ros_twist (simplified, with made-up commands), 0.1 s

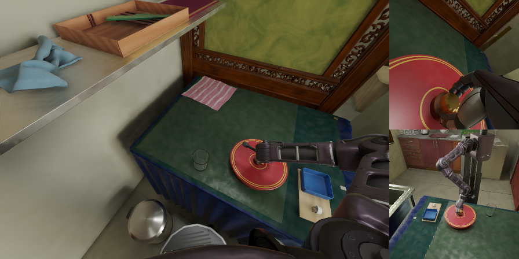R 401 -369 97, -1 1 -100, 52 -85 -1, 37, tips 12 15 104, 20 64 105, 5 64 106, -8 34 56, -18 32 50. Base. Camera 125 -15 724, 62 -9 -78, -15 -99 0

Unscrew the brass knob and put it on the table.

twist: {linear: {x: -0.013, y: 0.003, z: -0.006}, angular: {x: 0.01, y: 0.02, z: -1.90}}
gripper: {position: 0.037}
thumb: {thumb_x: 0.000, thumb_y: 0.000, thumb_z: 0.000}
index: {index_x: 0.000, index_y: 0.000, index_z: 0.000}
middle: {middle_x: 0.000, middle_y: 0.000, middle_z: 0.000}
ring: {ring_x: 0.000, ring_y: 0.000, ring_z: 0.000}
little: {little_x: 0.000, little_y: 0.000, little_z: 0.000}
cmd_vel: {linear: {x: 0.000, y: 0.000}, angular: {z: 0.00}}
